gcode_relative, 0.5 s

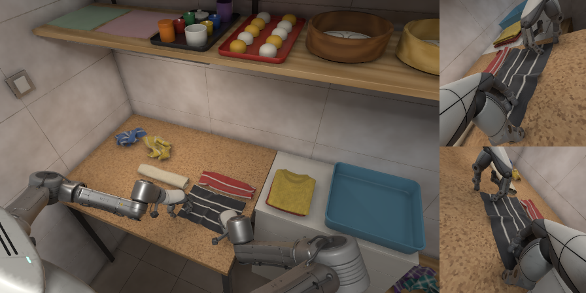R 559 -123 816, 0 0 -100, 75 66 0, 33, tips 14 26 134, 26 75 135, 7 75 135, -11 43 71. L 567 91 816, 0 -1 -100, -78 62 -1, 40, tips 13 -19 134, 26 -76 135, 7 -75 135, -11 -43 71. Base. Camera 83 -368 1806, 64 33 -69, 41 -91 -5

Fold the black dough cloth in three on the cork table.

T1 G91 G1 X5.7 Y5.6 Z0.3 A0.0 B0.0 C0.0 S20.0
T1 M100 (thumb) 0.8 3.2 0.7
T1 M100 (index) -0.2 -6.1 1.0
T1 M100 (middle) 0.0 -6.1 1.0
T2 G91 G1 X6.6 Y-4.5 Z0.3 A0.0 B0.0 C0.0 S16.0
T2 M100 (thumb) 0.1 -3.0 0.6
T2 M100 (index) 0.0 6.8 0.1
T2 M100 (middle) 0.0 7.3 0.1
